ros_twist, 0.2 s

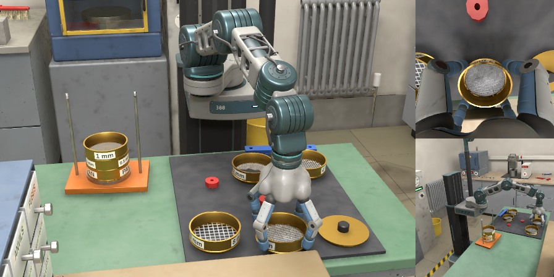R 720 40 38, 0 0 -100, 75 67 0, 101, tips 0 -59 157, 60 0 158, 0 61 158, -60 0 158. Base. Camera 1612 -211 707, -89 10 -45, 11 99 0

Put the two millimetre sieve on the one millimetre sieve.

twist: {linear: {x: 0.000, y: 0.000, z: 0.017}, angular: {x: 0.00, y: 0.00, z: 0.00}}
gripper: {position: 0.085}
thumb: {thumb_x: 0.000, thumb_y: 0.000, thumb_z: 0.000}
index: {index_x: -0.009, index_y: 0.000, index_z: -0.004}
middle: {middle_x: 0.000, middle_y: -0.012, middle_z: -0.005}
ring: {ring_x: 0.012, ring_y: 0.000, ring_z: -0.005}
cmd_vel: {linear: {x: 0.000, y: 0.000}, angular: {z: 0.00}}
